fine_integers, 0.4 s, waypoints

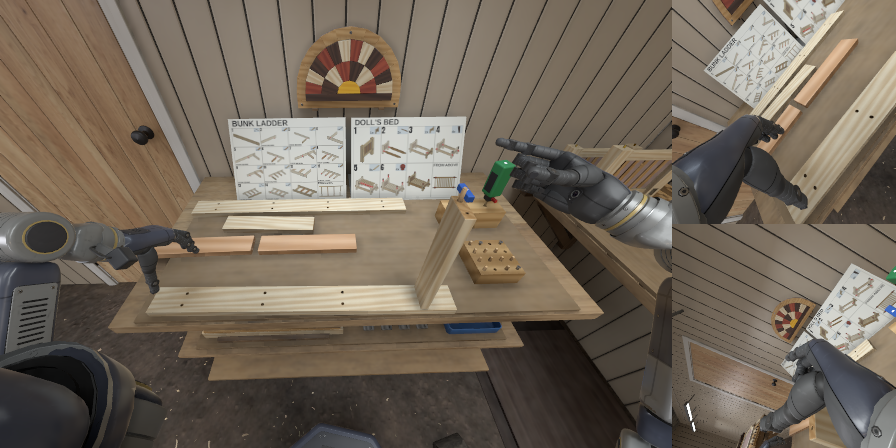R 487 -191 1239, -2 98 22, 100 4 -7, 65, tips 16 -8 124, 15 100 125, 6 43 74, -10 40 66, -21 39 60. L 367 423 978, 0 1 -100, -99 14 0, 96, tips 15 9 124, 21 -103 125, 4 -102 126, -12 -103 121, -28 -102 103. Base. Head 10 44. Camera 113 15 1418, 71 13 -69, 18 -98 0
48736,-19087,123912,-10589,-10066,-12233,6489,1631,-820,12367,1505,10006,12546,636,4332,7425,-950,4003,6599,-2090,3876,5992,36675,42258,97752,-20548,23705,56,9600,1511,915,12397,2068,-10262,12522,412,-10194,12558,-1233,-10286,12134,-2832,-10225,10348,0,0,0,1812,7630

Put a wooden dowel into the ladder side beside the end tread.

48734,-19086,123916,-10591,-10069,-12232,7113,1551,-1199,12277,1523,10611,12322,635,4334,7437,-955,3999,6589,-2066,3870,5995,36688,42268,97742,-20550,23706,55,9600,1517,905,12410,2074,-10171,12518,420,-10173,12548,-1226,-10301,12116,-2830,-10231,10363,1,0,0,1812,7630
